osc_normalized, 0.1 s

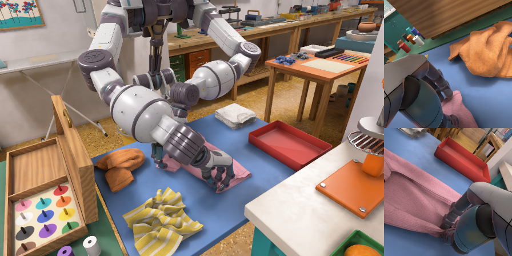R 853 -258 21, 0 1 -100, 4 100 1, 0, tips 21 53 151, 33 67 154, 5 66 153. L 643 -330 30, -1 0 -100, -40 91 0, 37, tips 22 -29 153, 30 -86 155, 6 -87 154. Base. Camera 1302 -621 585, -73 46 -51, 55 83 -5

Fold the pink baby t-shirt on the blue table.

[0.000, 0.000, 0.000, 0.000, 0.000, 0.000, 1.00, 0.000, 0.000, 0.000, 0.000, 0.000, 0.000, 0.000, 0.000, 0.000, -0.006, 0.000, -0.013, 0.000, 0.000, 0.000, 0.38, 0.000, 0.000, 0.000, 0.000, 0.000, 0.000, 0.000, 0.000, 0.000, 0.000, 0.000, 0.000]
